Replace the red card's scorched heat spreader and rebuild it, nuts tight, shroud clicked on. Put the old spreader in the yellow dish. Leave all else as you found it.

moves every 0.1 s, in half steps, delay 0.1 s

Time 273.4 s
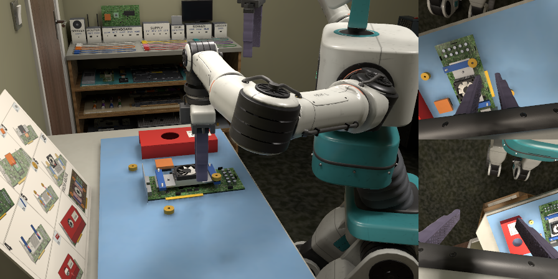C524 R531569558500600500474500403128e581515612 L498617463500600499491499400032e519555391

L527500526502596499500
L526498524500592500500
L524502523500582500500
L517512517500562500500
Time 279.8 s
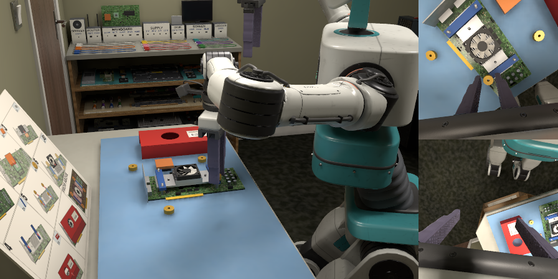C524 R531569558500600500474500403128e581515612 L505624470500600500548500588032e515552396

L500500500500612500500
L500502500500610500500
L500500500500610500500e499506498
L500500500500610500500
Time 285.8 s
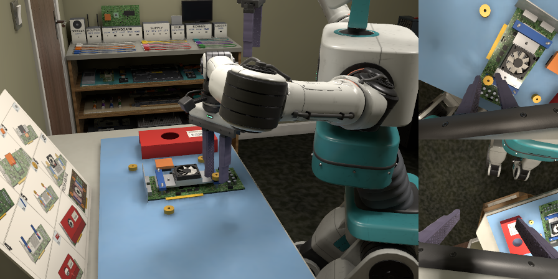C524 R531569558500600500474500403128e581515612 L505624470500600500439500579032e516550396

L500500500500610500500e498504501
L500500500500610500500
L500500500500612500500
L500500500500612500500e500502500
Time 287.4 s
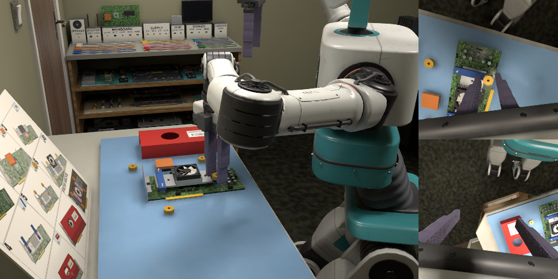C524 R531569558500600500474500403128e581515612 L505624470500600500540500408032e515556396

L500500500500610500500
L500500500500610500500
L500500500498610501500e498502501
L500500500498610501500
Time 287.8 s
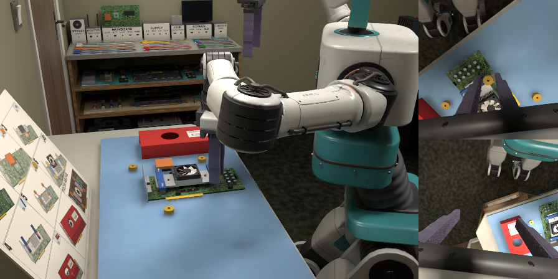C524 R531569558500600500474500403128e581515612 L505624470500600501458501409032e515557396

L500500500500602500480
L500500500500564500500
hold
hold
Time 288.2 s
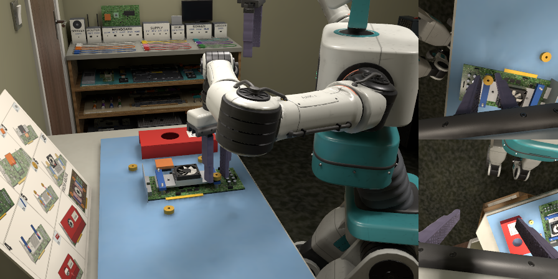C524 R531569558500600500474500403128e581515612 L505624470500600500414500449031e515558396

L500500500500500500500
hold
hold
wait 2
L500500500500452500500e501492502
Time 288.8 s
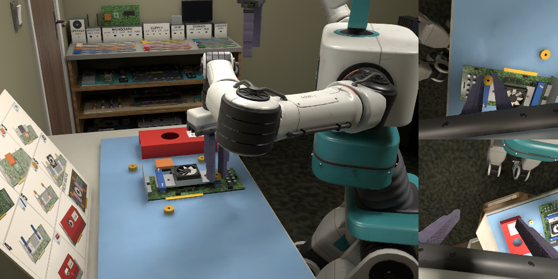C524 R531569558500600500474500403128e581515612 L505624470500600500414500449020e515558396

L500500500500406500500
L500500500500392500500
L500500500500390500500
L500500500500390500500e501490502
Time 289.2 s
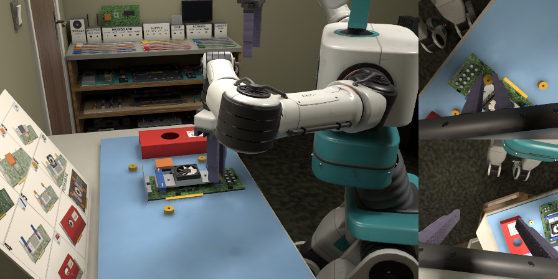C524 R531569558500600500474500403128e581515612 L505624470500600500474500403020e515557396

L500500500500390500500
L500500500500388500500
L500500500500388500500e501496497
L500500500500390500500
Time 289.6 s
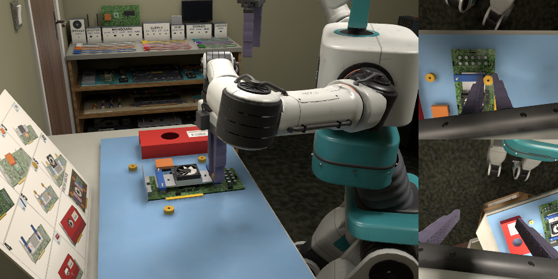C524 R531569558500600500474500403128e581515612 L505624470500600500555500417020e515555396

L500500500500390500500e502490499
L500500500500390500500
L500500500500390500500
L500500500500390500500
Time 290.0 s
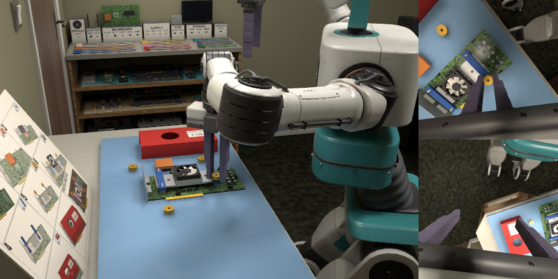C524 R531569558500600500474500403128e581515612 L505624470500600500599500486020e515554396

L500500500500390500500e502490499
L500500500500390500500
L500500500500388500500
L500500500500388500500e502492499
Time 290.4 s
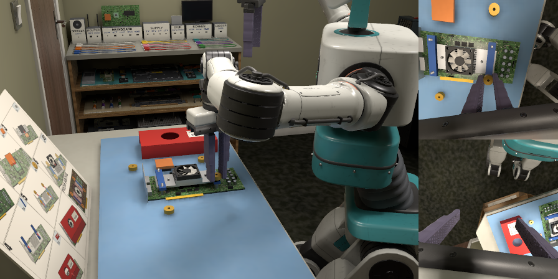C524 R531569558500600500474500403128e581515612 L505624470500600500576500565020e515553396

L500500500500390500500
L500500500500390500500
L500500500500390500500e502494499
L500500500500390500500
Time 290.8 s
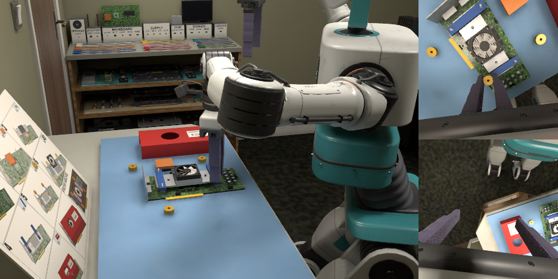C524 R531569558500600500474500403128e581515612 L505624470500600500502500600020e516551396

L500500500500388500500e503490501
L500500500500388500500
L500500500500390500500
L500500500500390500500e503490501
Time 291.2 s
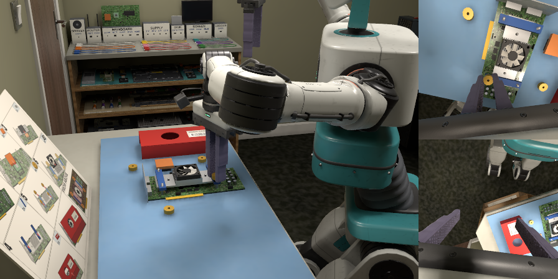C524 R531569558500600500474500403128e581515612 L505624470500600500426500568020e516549396

L500500500500398500512
L500500500500436500500
hold
hold
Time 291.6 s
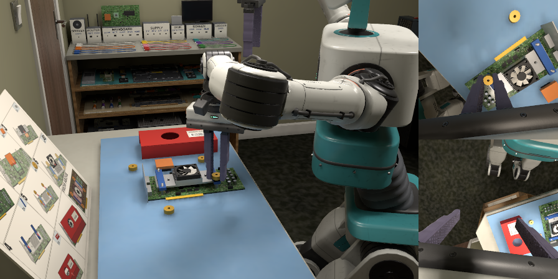C524 R531569558500600500474500403128e581515612 L505624470500600500403500525031e516548397

L500500500500500500500
hold
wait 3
L500500500500548500500
L500500500500594500500
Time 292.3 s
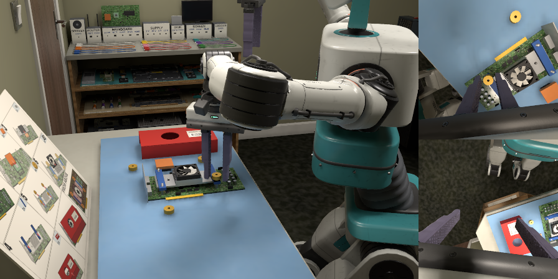C524 R531569558500600500474500403128e581515612 L505624470500600500408500538032e516549396

L500502500500608500500e498504501
L498500501500610500500
L498500501501612502500
L500500500500610500500
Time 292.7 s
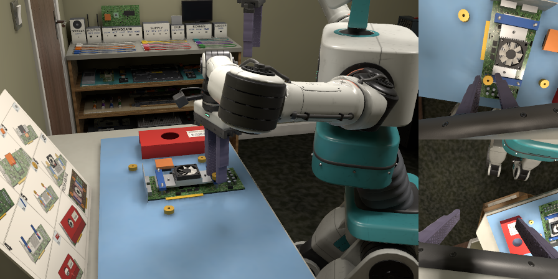C524 R531569558500600500474500403128e581515612 L505624471500600500467500594032e516550396

L502500499500610500500e500502500
L500500500500610500500
L500500500500610500500
L500500500500610500500
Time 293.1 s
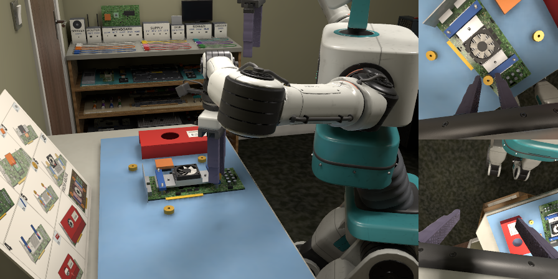C524 R531569558500600500474500403128e581515612 L505624470500600500548500587032e515552396

L500500500500610500500e499504498
L500500500500610500500
L500500500500612500500
L500500500500612500500e500506496
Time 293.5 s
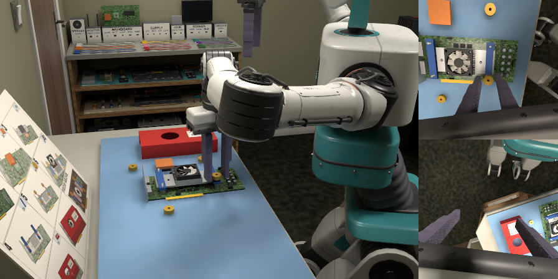C524 R531569558500600500474500403128e581515612 L505624470500600500598500521032e515553396

L500500500500610500500
L500500500500610500500
L500500500500610500500e500504500
L500500500500610500500
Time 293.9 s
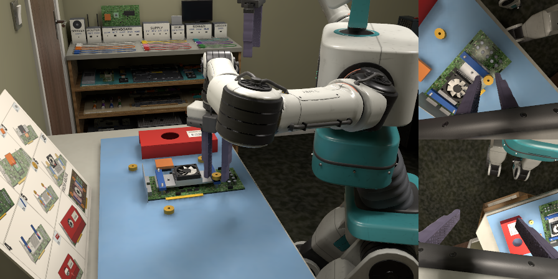C524 R531569558500600500474500403128e581515612 L505624470500600500581500441032e515555396

L500500500500610500500
L500502500500610500500e499502503
L500500500500610500500
L500500500500610500500
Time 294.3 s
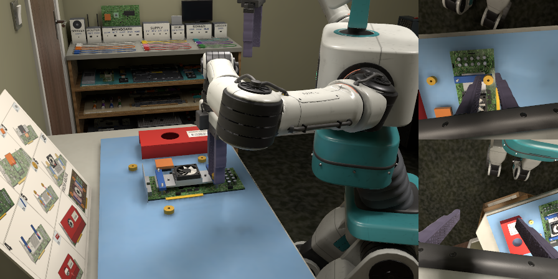C524 R531569558500600500474500403128e581515612 L505624470500600501510501400032e515556396

L500500500498612501500
L500500500498612501500e497502503
L500500500500610500500
L500500500500602500480
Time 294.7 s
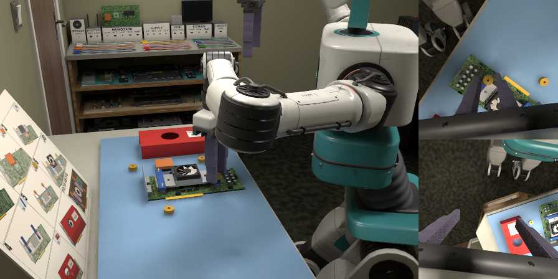C524 R531569558500600500474500403128e581515612 L505624471500600500432500427032e515557396

L499500498500562500500
L500500500500522500500
hold
hold
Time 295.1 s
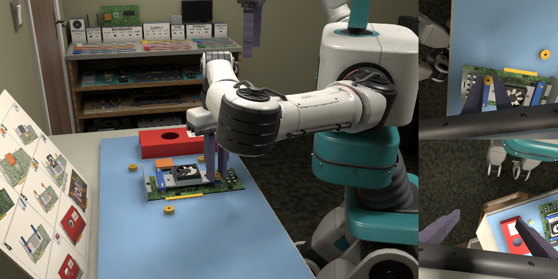C524 R531569558500600500474500403128e581515612 L505624470500600500414500449020e515558396

hold
hold
L500500500500452500500e501492502
L500500500500406500500
L500500500500392500500
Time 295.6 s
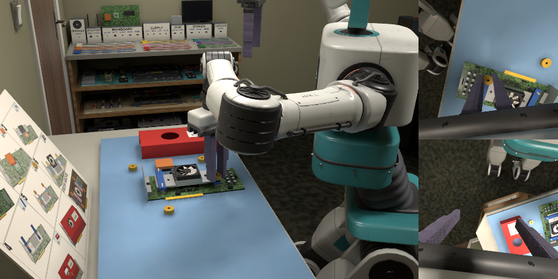C524 R531569558500600500474500403128e581515612 L505624470500600500437500422020e515557396

L500500500500390500500e501492502
L500500500500388500500
L500500500500390500500
L500500500500390500500e501492502
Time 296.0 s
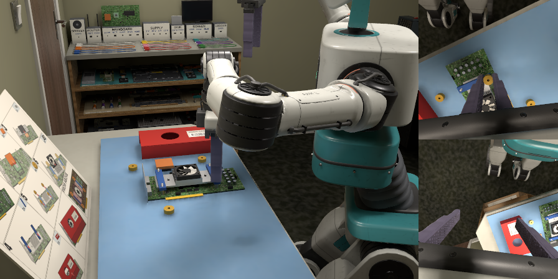C524 R531569558500600500474500403128e581515612 L505624470500600500516500401020e515556396

L500500500500390500500
L500500500500390500500
L500500500500388500500
L500500500500388500500e501490502
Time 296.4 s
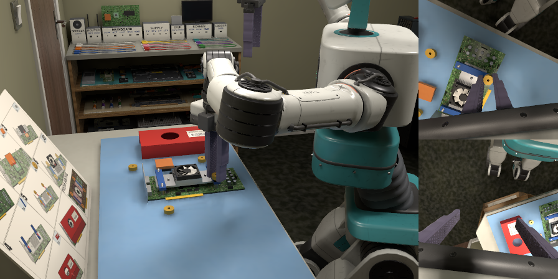C524 R531569558500600500474500403128e581515612 L505624470500600500585500447020e515555396

L500500500500390500500
L500500500500390500500
L500500500502390499500e503492501
L500500500502390499500
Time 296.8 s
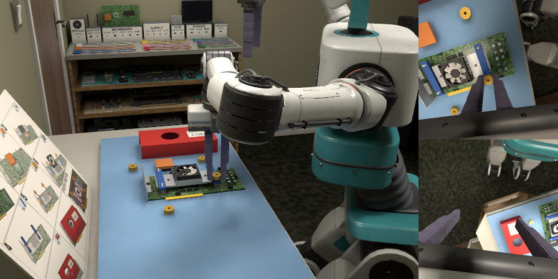C524 R531569558500600500474500403128e581515612 L505624470500600500596500528020e515553396

L500500500500390500500
L500500500500390500500
L500500500500388500500e503488501
L500500500500388500500
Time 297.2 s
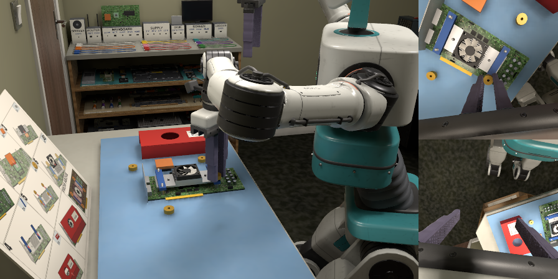C524 R531569558500600500474500403128e581515612 L505624470500600500543500590020e516551396

L500500500500390500500
L500500500500390500500
L500500500500390500500e502492499
L500500500500390500500
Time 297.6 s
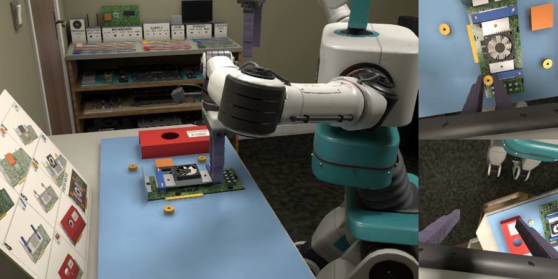C524 R531569558500600500474500403128e581515612 L505624470500600500461500592020e516550396

L500500500500390500500
L500500500500388500500e503490501
L500500500500396500512
L500500500500436500500
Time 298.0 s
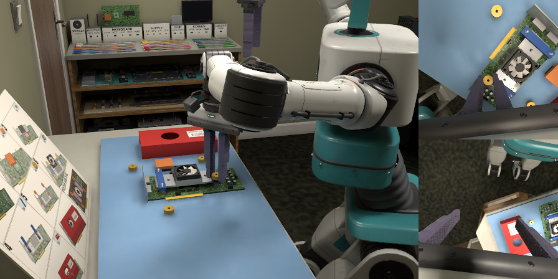C524 R531569558500600500474500403128e581515612 L505623470500600500406500534020e516548397

hold
hold
L500500500500500500500
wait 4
L500500500500548500500
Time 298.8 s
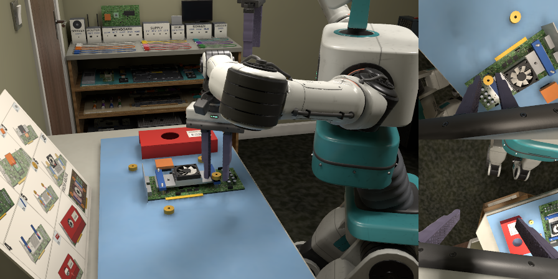C524 R531569558500600500474500403128e581515612 L505624470500600500403500524032e516548397

L500500500500598500500e498504501
L500500500500614500500
L500500500500614500500
L500502500500614500500e499506498
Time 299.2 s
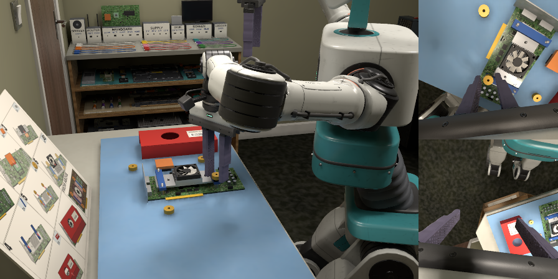C524 R531569558500600500474500403128e581515612 L505623470500600500441500581032e516550396

L498502501500614500500
L500500500500614500500
L500500500500614500500
L500500500500614500500e499504498
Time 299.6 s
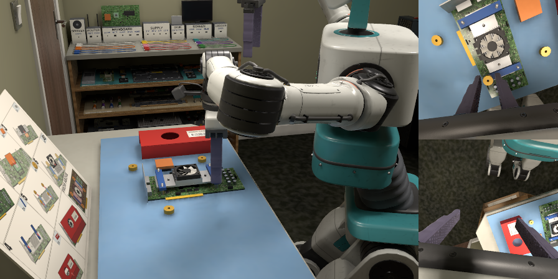C524 R531569558500600500474500403128e581515612 L505624470500600499524500597032e515552397

L500500500500614500500
L500500500502614499500
L500500500500614500500e500506496
L500500500500614500500
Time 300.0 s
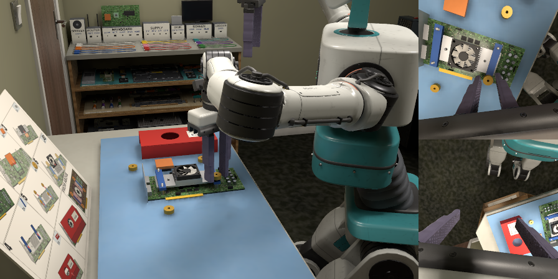C524 R531569558500600500474500403128e581515612 L505624470500600500590500544032e515553396

L500500500500614500500
L500500500500612500500e500502500
L500500500500614500500
L500500500500614500500
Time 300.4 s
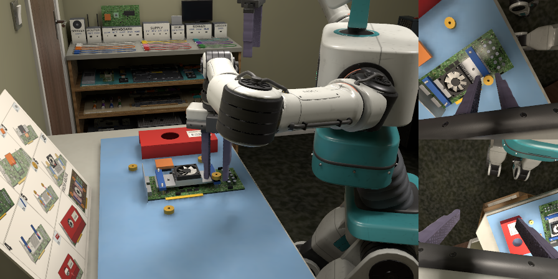C524 R531569558500600500474500403128e581515612 L505624470500600500592500460032e515554396

L500500500500606500480
L500500500500566500500
hold
hold
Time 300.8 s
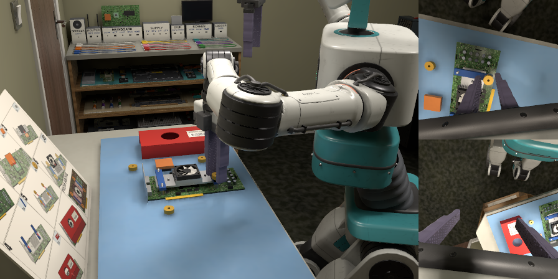C524 R531569558500600500474500403128e581515612 L505624470500600500551500414028e515556396

L500500500500500500500
hold
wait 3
L500500500500452500500e501490502
L500500500500406500500
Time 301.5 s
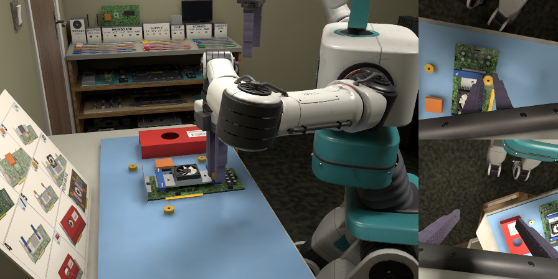C524 R531569558500600500474500403128e581515612 L505624470500600500555500417020e515555396

L500500500500390500500
L500500500500390500500e501492502
L500500500500390500500
L500500500500388500500
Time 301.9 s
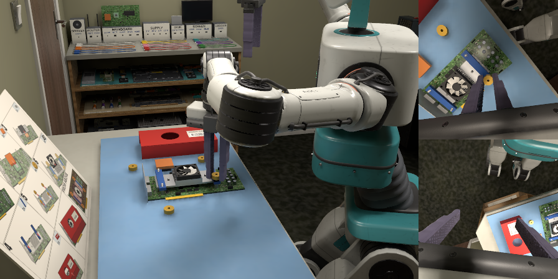C524 R531569558500600500474500403128e581515612 L505624470500600500599500485020e515554396

L500500500500388500500e501492502
L500500500500388500500
L500500500500388500500
L500498500500390500500e502490499
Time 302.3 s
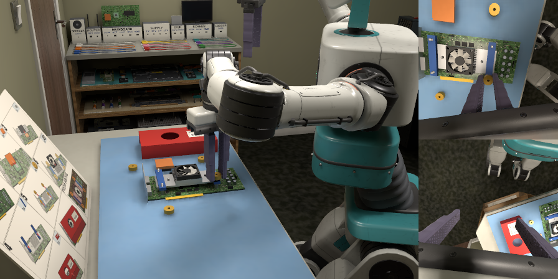C524 R531569558500600500474500403128e581515612 L505624470500600500576500565020e515552396

L500498500500390500500
L500498500500388500500
L500498500500388500500e503492497
L500498500500388500500
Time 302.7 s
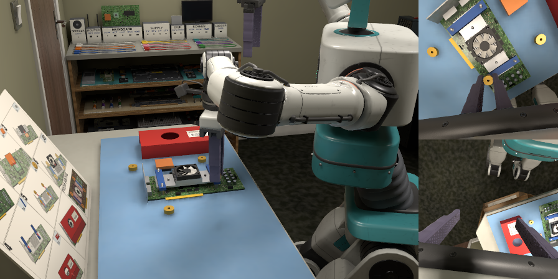C524 R531569558500600500474500403128e581515612 L505624470500600500502500600020e516551396

L500496500500388500500
L500496500500388500500e503488501
L500496500500390500500
L500498500500398500500
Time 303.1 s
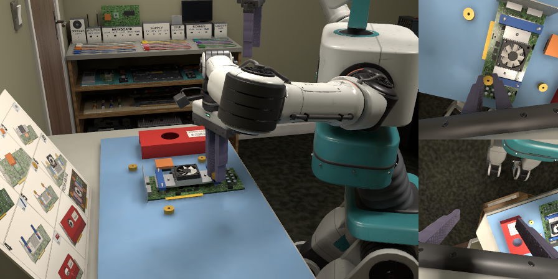C524 R531569558500600500474500403128e581515612 L505623470500600500426500567020e516549397

L500498500500436500500
L500494500500478500500
L500492500
L500492500
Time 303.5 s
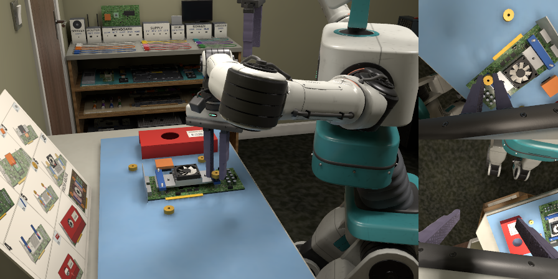C524 R531569558500600500474500403128e581515612 L505622470500600500406500534020e516548396

L500494500
hold
hold
hold
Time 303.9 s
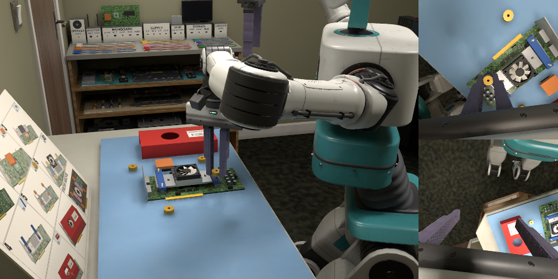C524 R531569558500600500474500403128e581515612 L505621470500600500406500534020e516548396

L500492500
L499484498
L493478488500508500500
L488478475500518500500
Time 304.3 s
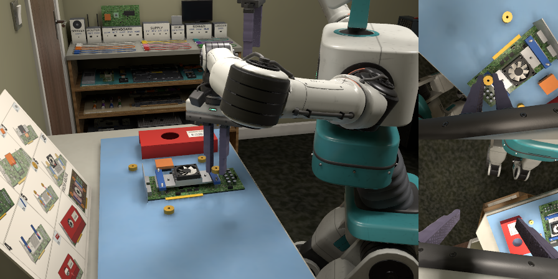C524 R531569558500600500474500403128e581515612 L504618469500600500407500536020e518547395

L477486455500530500500e528506466
L466496438500540500500
L465500430498546501500
L466502434498544501500
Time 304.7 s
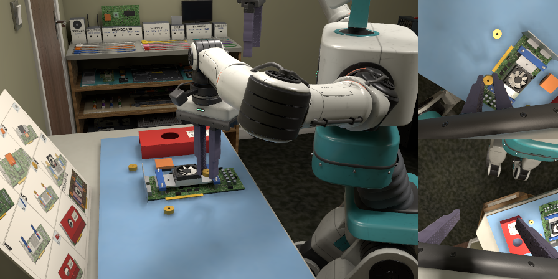C524 R531569558500600500474500403128e581515612 L498616457500600500421500561020e525551387

L472510449498534501500
L483524466498524501500
L492540484498512501500
L496550495500504500500
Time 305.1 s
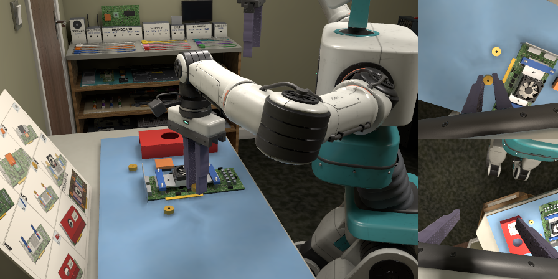C524 R531569558500600500474500403128e581515612 L494622449501600500434501575020e528555383

L500544500
L500534500
L500524500
L501516502
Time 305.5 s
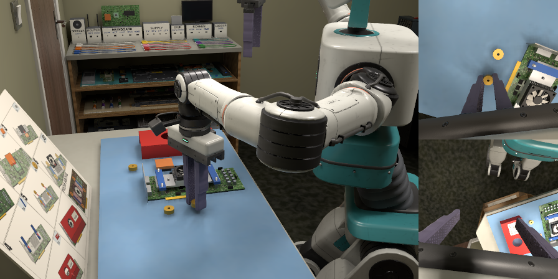C524 R531569558500600500474500403128e581515612 L493630449501600500434500575020e528558382

L501508502
L500502500
hold
hold
L500500500500500500512
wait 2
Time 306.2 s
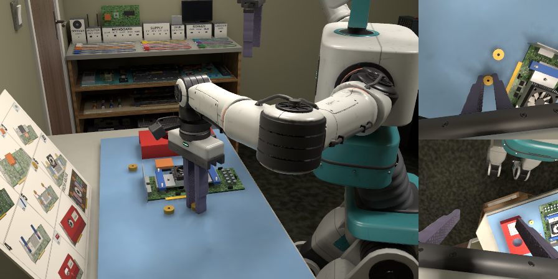C524 R531569558500600500474500403128e581515612 L493631449500600500434500575020e528558382

hold
hold
hold
L500494500
L500482500
